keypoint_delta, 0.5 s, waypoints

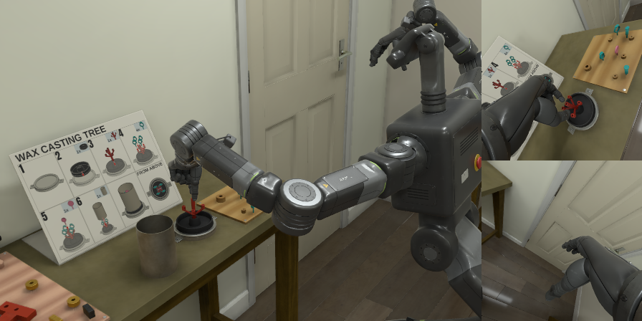R 493 506 1883, 0 100 0, -78 0 62, 96, tips 15 -12 123, 21 106 124, 4 106 125, -13 107 122, -28 104 102. L -152 676 1303, 0 100 0, 27 0 -96, 10, tips 15 -30 125, 15 -65 126, 7 -44 70, -10 -40 65, -21 -39 59. Base. Camera 787, -2 41 91, 100 4 0

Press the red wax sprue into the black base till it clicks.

R500500500 L502497493501500495499500504t500500500i500500500m499500504r500500501l500500501 B500500500
